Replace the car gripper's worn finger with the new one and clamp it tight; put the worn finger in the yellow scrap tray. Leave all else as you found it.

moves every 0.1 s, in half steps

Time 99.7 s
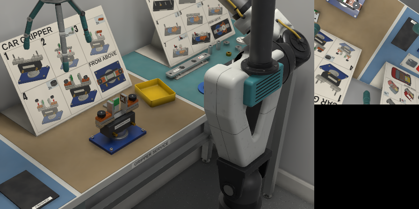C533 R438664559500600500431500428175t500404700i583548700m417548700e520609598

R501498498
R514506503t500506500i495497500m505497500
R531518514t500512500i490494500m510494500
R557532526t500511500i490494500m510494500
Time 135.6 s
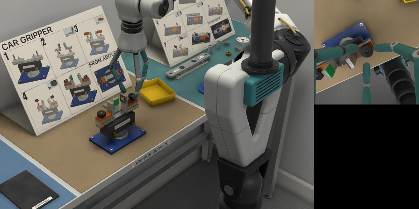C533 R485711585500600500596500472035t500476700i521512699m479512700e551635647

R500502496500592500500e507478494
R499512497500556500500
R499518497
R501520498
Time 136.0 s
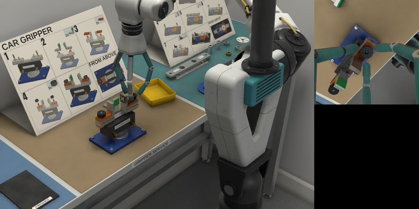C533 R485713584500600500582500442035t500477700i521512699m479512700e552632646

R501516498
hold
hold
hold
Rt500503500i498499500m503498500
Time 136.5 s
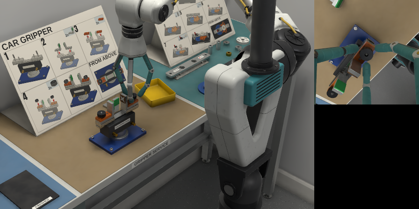C533 R485715585500600500582500442034t500477700i521512699m480512700e552634647

Rt500505500i496498500m505497500
Rt500505500i496498500
Rt500505500i496498500m505497500
Rt500505500i496498500m505497500
Rt500500499i496498500m505497500
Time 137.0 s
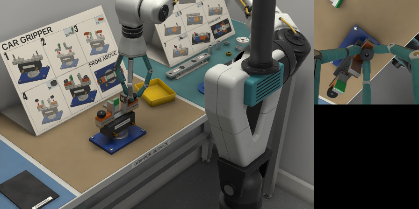C533 R485715585500600500582500442023t500483700i516509700m485508700e552634647

Rt500504498i496497498m505497498
Rt500509497i491495496m509495496
Rt500513496i486492494m514492494
hold
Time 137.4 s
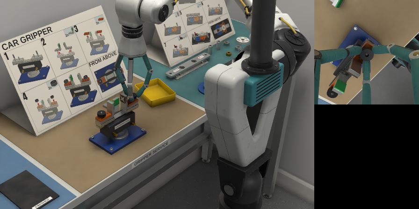C533 R485715585500600500582500442021t500484699i515509699m486508700e552634647

R500498496500494500500t500509497i489493496m512493495
R500498496500458500500t500507498i492494497m510495496
R500498496502418501500e497524507
R501498498502386501500
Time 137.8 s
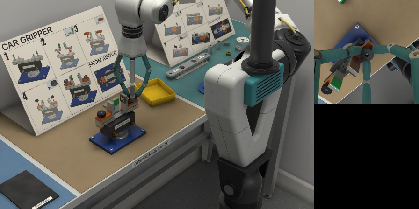C533 R485715584500600500591500460020t500484699i515509699m487508699e551635647

R501496498502380501500t500508498i490494497m510494496e497526507
R501492498500412500500t500509497i488493496m511493495
R501490496t500510497i487493496m513492495
R500490496500484500500t500511497i487492495
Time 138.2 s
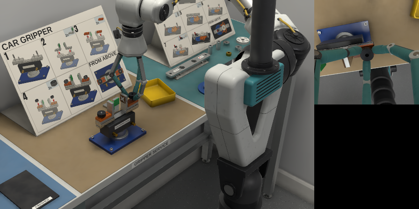C533 R485714585500600500599500513020t500484699i515509699m487508699e551639648

Rt500507498i491494497m509494497
hold
hold
R503474499500502500500m510494496
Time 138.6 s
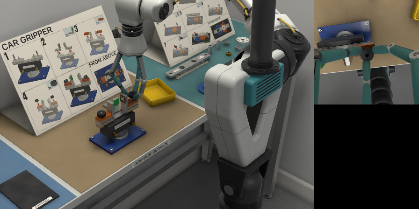C533 R485714584500600500599500515020t500484699i515509699m486508699e551638648

R512452502500506500500
R539446515500520500500
R571460527501536498500e581476522
R594490535501548498500e602488530
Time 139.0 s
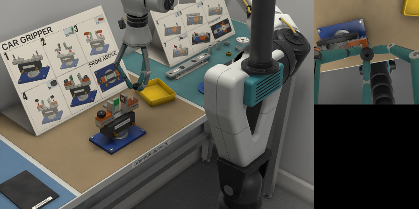C533 R490707587500600500600500506020t500484699i515509699m486508699e557635649

R597518537500552500500e606506531
R579554528500542500500e581528528
R556584521501530498500e556546527
R529610509501516498500e519560522
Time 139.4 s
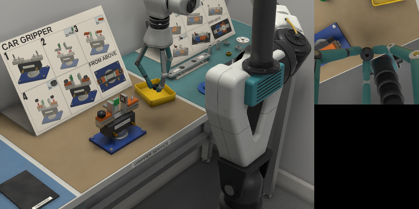C533 R504713593499600500598501480020t500484699i515509699m486508699e572637654

R512618502e500570517
R503594497e497552514
R501560496t500508498i490493496m512494496e496532505
R497532490500498500500t500509498i488492496m513493496
